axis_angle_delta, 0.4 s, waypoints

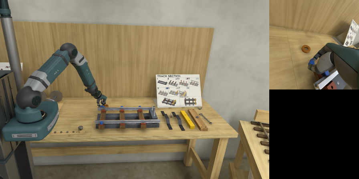R 372 517 60, -14 17 -98, 77 64 0, 5, tips 15 34 124, 15 62 125, 7 44 64. Base. Camera 476 -922 781, 11 92 -37, 99 -10 4

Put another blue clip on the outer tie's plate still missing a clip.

position: 1.9 -0.8 2.5; rotation: -0.02 0.04 -1.00 1.9; gripper: 0.0; thumb: 0.2 1.2 -0.4; index: 0.2 -1.2 -0.4; middle: 0.0 0.1 -0.1
base: 0.0 0.0 0.0
